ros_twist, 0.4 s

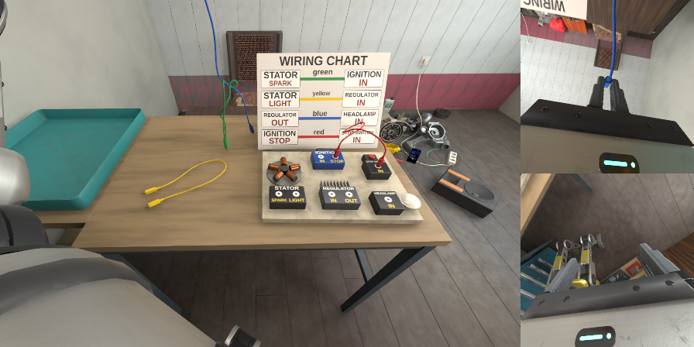R 280 -350 324, 0 0 -100, 0 -100 0, 110. L 573 424 478, 75 32 -57, -39 92 0, 12. Base. Head 29 46. Camera 111 39 473, 61 33 -72, 48 -88 0

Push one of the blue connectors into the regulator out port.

right_twist: {linear: {x: 0.000, y: 0.000, z: 0.000}, angular: {x: 0.00, y: 0.00, z: 0.00}}
right_gripper: {position: 0.110}
left_twist: {linear: {x: 0.000, y: 0.000, z: 0.000}, angular: {x: 0.00, y: 0.00, z: 0.00}}
left_gripper: {position: 0.000}
cmd_vel: {linear: {x: 0.000, y: 0.000}, angular: {z: 0.000}}
head: {pan: 0.00, tilt: 0.00}
